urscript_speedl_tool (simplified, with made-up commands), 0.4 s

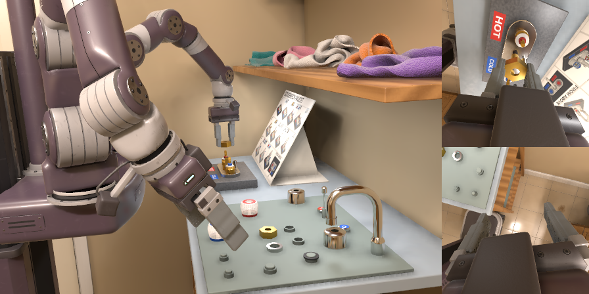R -21 237 578, 47 83 29, 53 -1 -85, 94. L -2 296 1448, 0 100 -1, 97 1 24, 35. Base. Camera 423, -1 21 98, 100 6 0

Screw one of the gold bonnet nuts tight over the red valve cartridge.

right: speedl(in_tool([0.001, -0.001, 0.000, 0.00, 0.00, 0.00]), a=5)
right: rq_move(0)
left: speedl(in_tool([0.066, 0.013, 0.035, 0.01, -0.01, -0.20]), a=5)
left: rq_move(192)
set_base([0.000, 0.000, 0.000])
